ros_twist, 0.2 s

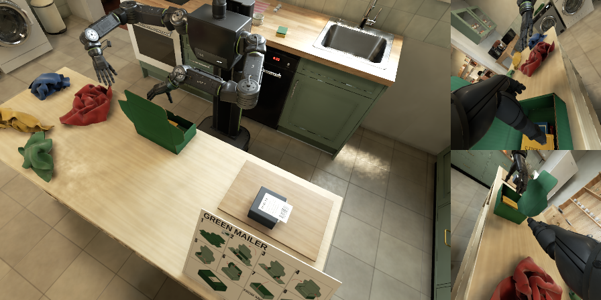R 466 -400 964, 6 12 -99, 50 85 13, 25, tips 46 87 62, 22 120 81, 4 129 86, -14 121 82, -34 105 70. L 455 -80 969, 12 -11 -99, -50 85 -15, 81, tips 12 11 103, 18 -89 104, 3 -89 106, -11 -90 102, -24 -88 86. Base. Camera 1072 589 1769, -53 -26 -81, -50 87 5

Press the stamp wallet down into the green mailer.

right_twist: {linear: {x: 0.189, y: 0.097, z: -0.043}, angular: {x: 0.03, y: 0.00, z: 0.23}}
right_gripper: {position: 0.025}
right_thumb: {thumb_x: 0.000, thumb_y: 0.000, thumb_z: 0.000}
right_index: {index_x: 0.000, index_y: 0.000, index_z: 0.000}
right_middle: {middle_x: 0.000, middle_y: 0.000, middle_z: 0.000}
right_ring: {ring_x: 0.000, ring_y: 0.000, ring_z: 0.000}
right_little: {little_x: 0.000, little_y: 0.000, little_z: 0.000}
left_twist: {linear: {x: 0.039, y: 0.090, z: -0.004}, angular: {x: -0.17, y: -0.10, z: 0.69}}
left_gripper: {position: 0.081}
left_thumb: {thumb_x: 0.000, thumb_y: 0.000, thumb_z: 0.000}
left_index: {index_x: 0.000, index_y: 0.000, index_z: 0.000}
left_middle: {middle_x: 0.000, middle_y: 0.000, middle_z: 0.000}
left_ring: {ring_x: 0.000, ring_y: 0.000, ring_z: 0.000}
left_little: {little_x: 0.000, little_y: 0.000, little_z: 0.000}
cmd_vel: {linear: {x: 0.000, y: 0.000}, angular: {z: 0.00}}
